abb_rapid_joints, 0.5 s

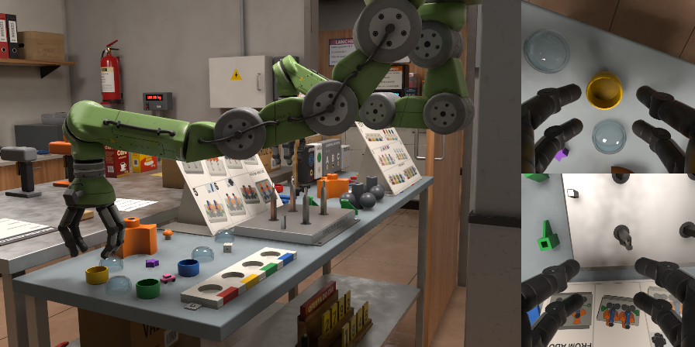R joints 5 -14 93 38 108 162 13, 500 -231 1041, 0 0 -100, 0 100 0, 49, tips 18 -33 147, 18 32 147, -18 32 147, -18 -32 147. L joints 24 37 26 38 136 124 -49, 606 435 929, 0 0 -100, 95 32 0, 49, tips 18 33 147, 18 -32 147, -18 -32 147, -18 32 147. Torso joints 757. Base. Camera -225 1191 1241, 50 -86 -15, -87 -50 -2
T_ROB_R: MoveAbsJ [4.7,-13.8,93.2,38.2,107.6,162.0,12.9], vmax, fine, tool0;
T_ROB_R: g_MoveTo 49.0;
T_ROB_R: Set_thumb [18.4,-32.7,146.7];
T_ROB_R: Set_index [18.4,32.3,146.6];
T_ROB_R: Set_middle [-18.4,32.3,146.6];
T_ROB_R: Set_ring [-18.4,-32.3,146.6];
T_ROB_L: MoveAbsJ [24.3,36.8,25.8,37.6,136.5,124.2,-49.1], vmax, fine, tool0;
T_ROB_L: g_MoveTo 49.2;
T_ROB_L: Set_thumb [18.4,32.8,146.6];
T_ROB_L: Set_index [18.4,-32.4,146.7];
T_ROB_L: Set_middle [-18.4,-32.4,146.7];
T_ROB_L: Set_ring [-18.4,32.2,146.7];
Set_torso [756.9];
Set_base [0.0,0.0,0.0];

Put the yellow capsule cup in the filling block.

T_ROB_R: g_MoveTo 49.3;
T_ROB_R: Set_thumb [18.4,-32.8,146.8];
T_ROB_R: Set_index [18.4,32.1,146.6];
T_ROB_R: Set_middle [-18.4,32.1,146.6];
T_ROB_R: Set_ring [-18.4,-32.1,146.6];
T_ROB_L: MoveAbsJ [24.4,36.6,23.3,41.9,134.7,126.9,-19.7], vmax, fine, tool0;
T_ROB_L: g_MoveTo 49.4;
T_ROB_L: Set_thumb [18.4,33.0,146.8];
T_ROB_L: Set_index [18.4,-32.7,146.8];
T_ROB_L: Set_middle [-18.4,-32.7,146.8];
T_ROB_L: Set_ring [-18.4,32.5,146.8];
